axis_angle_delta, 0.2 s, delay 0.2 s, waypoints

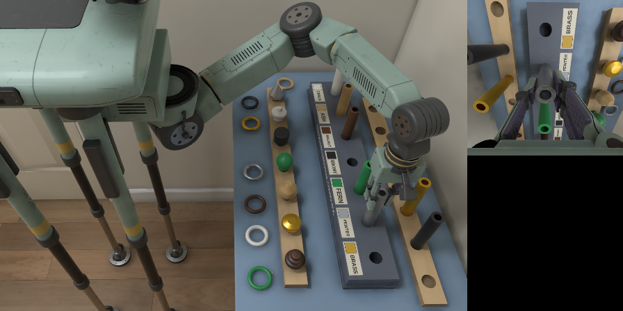R 680 -180 149, 0 0 -100, -100 -1 0, 26. Base. Camera 356 -656 901, 1 62 -78, 100 -1 0

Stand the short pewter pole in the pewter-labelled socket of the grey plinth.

position: 0.0 0.0 -1.2; rotation: -0.05 0.15 -0.99 0.8; gripper: 1.6
base: 0.0 0.0 0.0
